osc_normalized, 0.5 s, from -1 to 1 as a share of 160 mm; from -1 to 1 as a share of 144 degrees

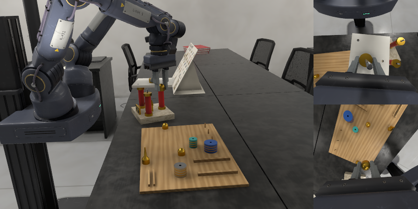R 463 -138 222, 0 0 -100, -82 -57 0, 25. L 432 38 215, -43 6 -90, 13 99 0, 39. Base. Camera 481 -1149 483, -4 95 -31, 100 2 -6

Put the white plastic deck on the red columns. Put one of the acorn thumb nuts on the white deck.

[0.000, 0.000, 0.000, 0.000, 0.000, 0.000, 0.67, -0.061, 0.241, 0.059, 0.001, 0.001, -0.142, 0.39, 0.000, 0.000, 0.000]
